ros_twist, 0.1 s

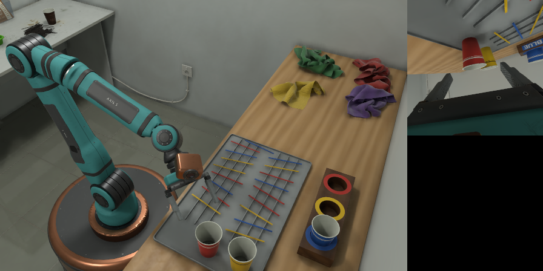R 523 94 126, 80 -10 -59, 13 99 1, 110. Camera 1030 -277 977, -59 46 -67, 61 79 0

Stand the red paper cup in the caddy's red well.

twist: {linear: {x: 0.000, y: 0.000, z: 0.000}, angular: {x: 0.00, y: 0.00, z: 0.00}}
gripper: {position: 0.110}
